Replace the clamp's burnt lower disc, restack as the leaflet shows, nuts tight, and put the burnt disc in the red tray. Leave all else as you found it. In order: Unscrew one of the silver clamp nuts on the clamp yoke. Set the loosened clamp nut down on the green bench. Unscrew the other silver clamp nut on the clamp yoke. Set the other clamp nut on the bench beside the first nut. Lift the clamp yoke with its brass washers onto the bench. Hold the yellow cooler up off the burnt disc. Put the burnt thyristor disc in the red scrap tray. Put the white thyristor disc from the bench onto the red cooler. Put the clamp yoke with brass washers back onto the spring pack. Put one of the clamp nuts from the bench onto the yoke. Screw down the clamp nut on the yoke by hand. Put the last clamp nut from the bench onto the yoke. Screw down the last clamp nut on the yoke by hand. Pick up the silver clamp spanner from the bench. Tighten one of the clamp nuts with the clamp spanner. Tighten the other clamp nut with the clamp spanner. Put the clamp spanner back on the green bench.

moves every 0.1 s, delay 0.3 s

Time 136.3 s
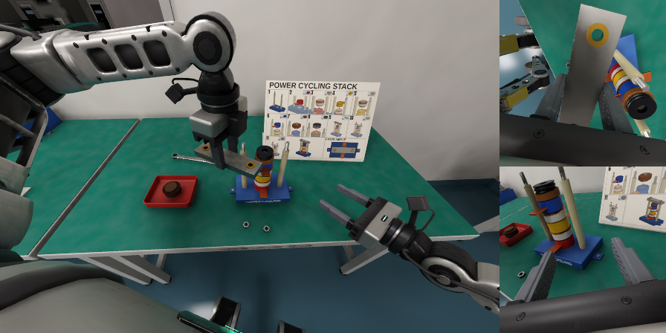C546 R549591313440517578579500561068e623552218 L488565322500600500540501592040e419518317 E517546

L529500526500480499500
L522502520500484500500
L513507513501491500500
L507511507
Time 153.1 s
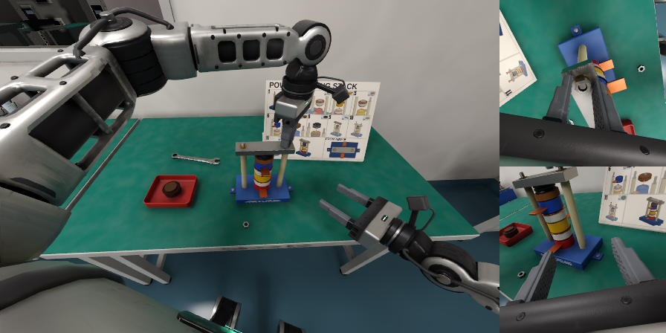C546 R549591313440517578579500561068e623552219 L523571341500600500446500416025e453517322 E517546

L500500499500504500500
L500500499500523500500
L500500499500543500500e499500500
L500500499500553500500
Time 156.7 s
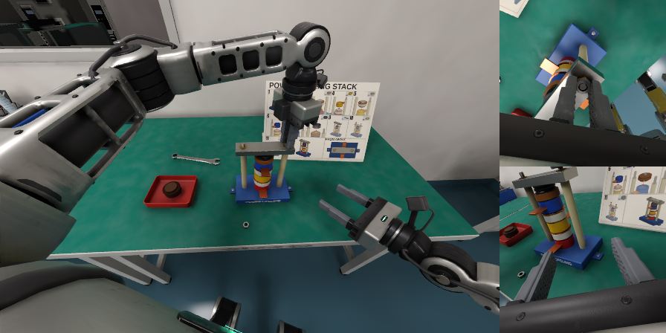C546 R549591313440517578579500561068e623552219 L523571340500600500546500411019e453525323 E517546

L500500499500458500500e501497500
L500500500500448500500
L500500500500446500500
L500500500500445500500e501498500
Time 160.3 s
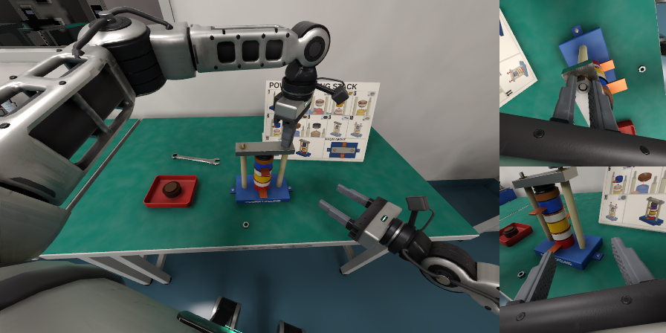C546 R549591313440517578579500561068e623552219 L523571341500600500445500417016e453517322 E517546

L500500499500555500500e499501500
L499500499499555500500
L499500499499555501500
L499500499500555501500
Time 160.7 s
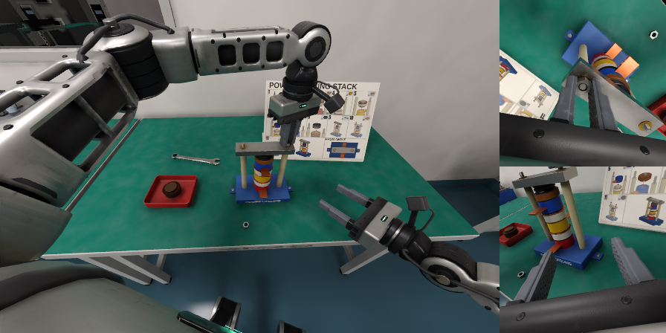C546 R549591313440517578579500561068e623552218 L523571341500600501404501472016e453518322 E517546

L499500499500555501500e499502500
L498500499500555501500
L498500499500556501500
L498500499500556501500
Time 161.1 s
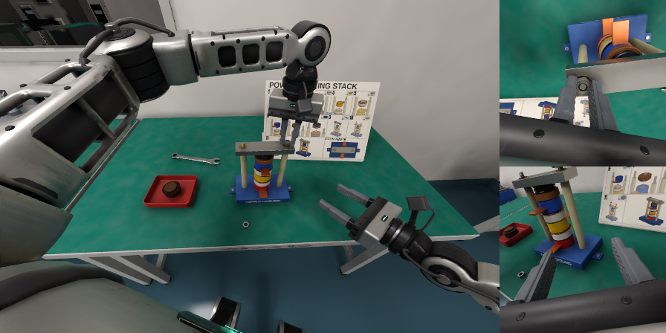C546 R549591313440517578579500561068e623552218 L523571341501600500413500549016e453520322 E517546

L498500499500555501500e500500500
L498500499500555501500
L498500500500555501500
L498500500500555501500
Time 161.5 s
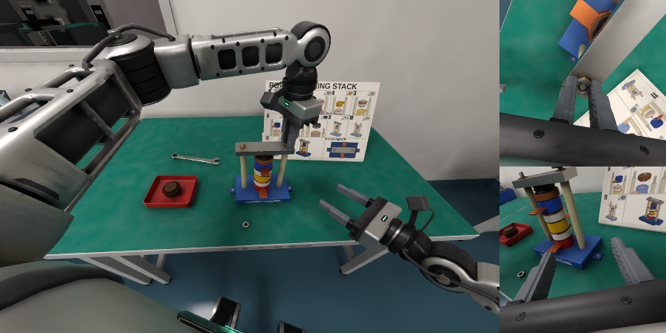C546 R549591313440517578579500561068e623552218 L523571340501600500475500597016e453521323 E517546

L498500500500555501500e501501500
L498500500500555501500
L498500501501555501500
L498500501501556501500e500500500
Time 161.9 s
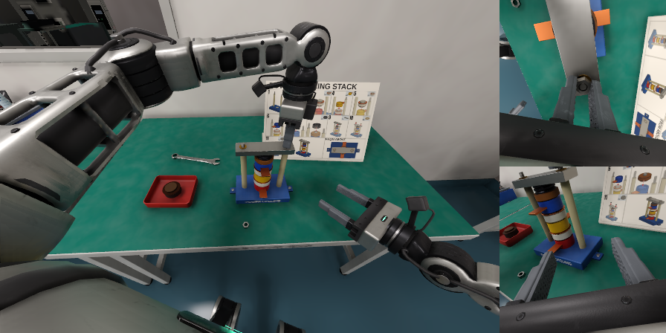C546 R549591313440517578579500561068e623552219 L523571340501600500553500585016e453523323 E517546

L498500501501556501500
L498500501500555501500
L498500501500555500500
L499500501500555500500e499499500
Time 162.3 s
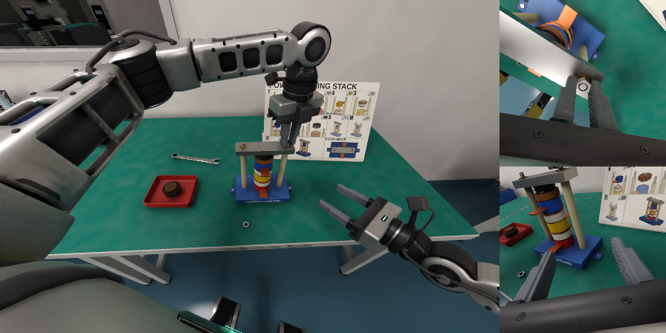C546 R549591313440517578579500561068e623552219 L523571340500600500598500520016e453523323 E517546

L499500501500554500500
L499500501500554500500
L499500501500551500500
L500500501500533500500
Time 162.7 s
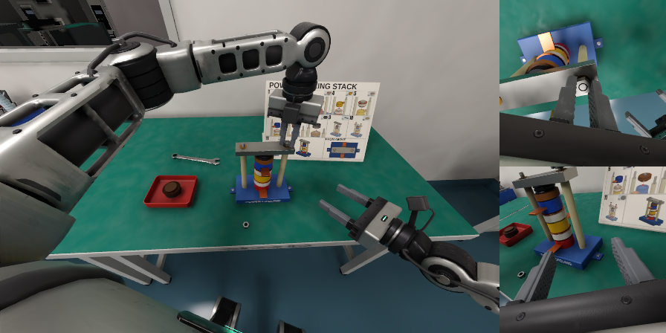C546 R549591313440517578579500561068e623552219 L523571340500600500582500443016e453524323 E517546

hold
hold
hold
L500500501501500500510
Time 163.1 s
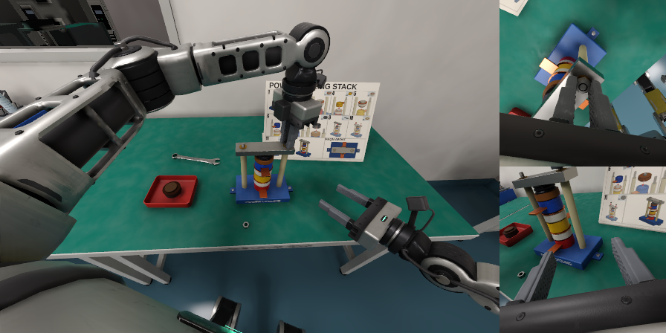C546 R549591313440517578579500561068e623552219 L523571340500600500546500411016e453525323 E517546

L500500501501500500509
hold
hold
L500500499500488500500
L500500499500467500500e501497500
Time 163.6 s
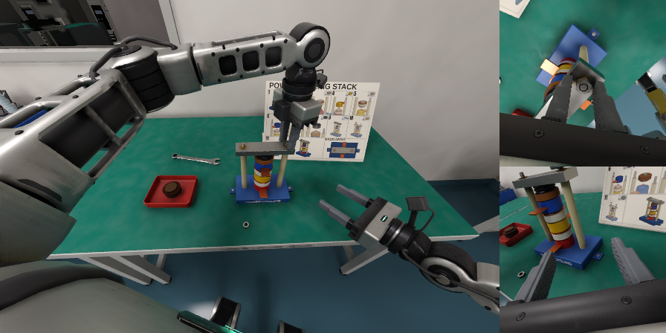C546 R549591313440517578579500561068e623552219 L523571341500600500546500411025e453525323 E517546

L500500500499451500500
L500499500500446500500e499496499
L500500500500445500500
L500499500500445500500
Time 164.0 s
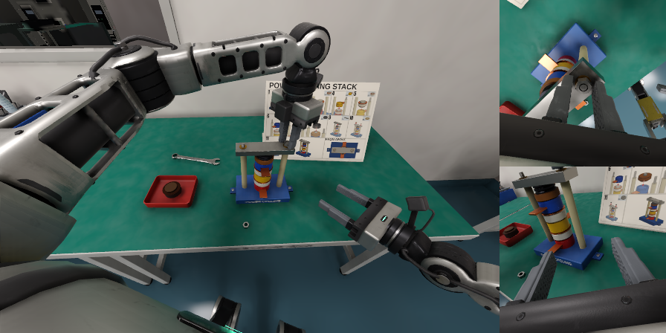C546 R549591313440517578579500561068e623552219 L523572340500600500571500430025e453524323 E517546

L500500500500445500500e500497500
L500501500500446500500
L500500500500446500500
L500500500500445500500
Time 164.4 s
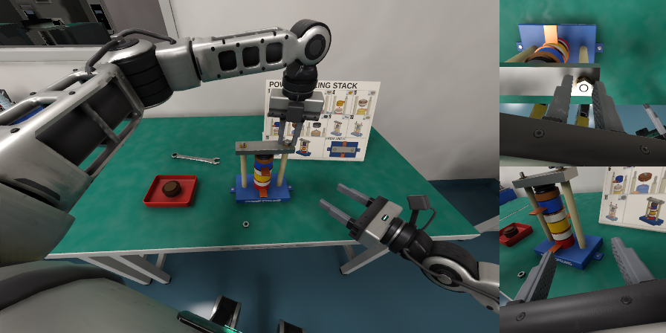C546 R549591313440517578579500561068e623552218 L523570340500600500600500503025e453523323 E517546

L500500500500445500500e501497500
L500500500500446500500
L500500500501446500500
L500500500500445500500e498496499
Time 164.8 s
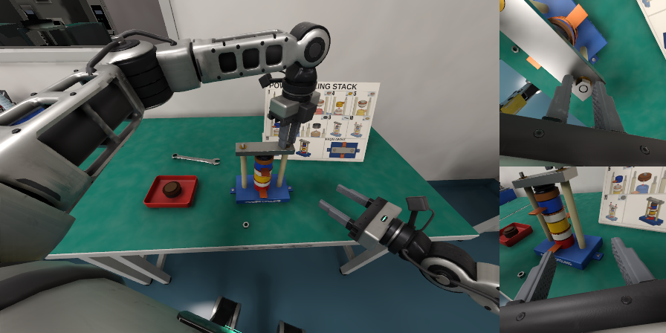C546 R549591313440517578579500561068e623552219 L523571340500600500567500574025e453523323 E517546

L500500500500445500500
L500499500500445500500
L500500500500446500500
L500500500500446500500e498496499
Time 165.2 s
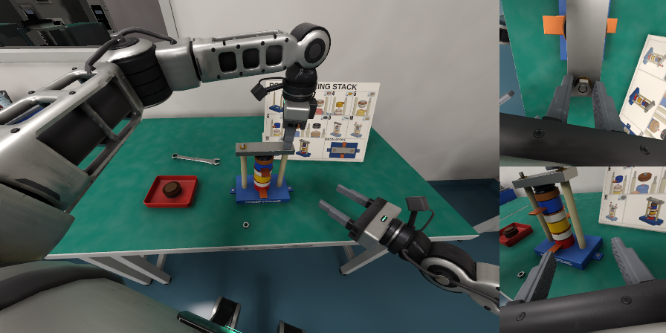C546 R549591313440517578579500561068e623552219 L523571340500600500493500600025e453521323 E517546

L500500500500445500500
L500500500500445500500
L500500500500445500500e498496499
L500500500500446500500
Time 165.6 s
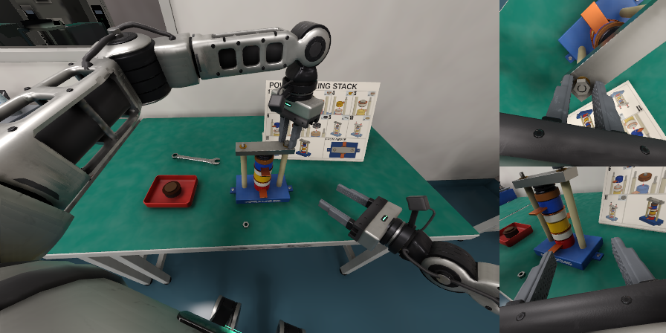C546 R549591313440517578579500561068e623552218 L523571340500600500423500564025e453520322 E517546

L500500500501446500500
L500500500500445500500
L500500500500445499500e499496500
L500500500500446499500
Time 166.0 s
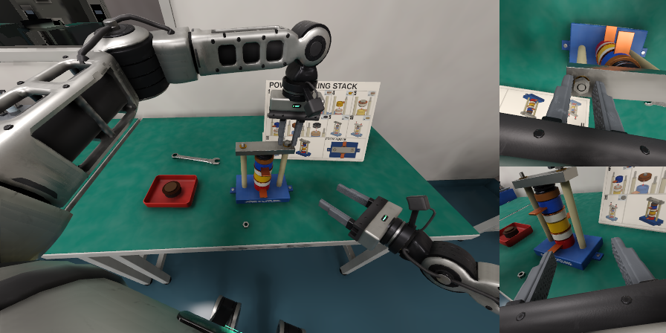C546 R549591313440517578579500561068e623552219 L523571340500600500401500489025e453519322 E517546

L500500500500458500500
L500500500500479500500
L500500500500494500500
hold
